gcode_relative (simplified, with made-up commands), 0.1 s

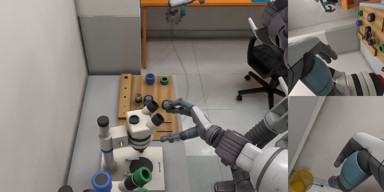R 441 -600 1053, 17 -3 -98, 97 -17 18, 15, tips 22 33 154, 23 83 155, 9 55 93. L 531 224 1123, 91 -21 -35, 17 97 -15, 106, tips 21 5 153, 34 -121 155, 9 -121 154. Base. Camera 618 868 1893, 0 -71 -70, -100 1 0

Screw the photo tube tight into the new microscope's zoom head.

T1 G91 G1 X0.0 Y0.0 Z0.0 A0.0 B0.0 C0.0 S15.0
T2 G91 G1 X0.2 Y-0.8 Z-13.6 A1.0 B-5.5 C2.1 S105.4
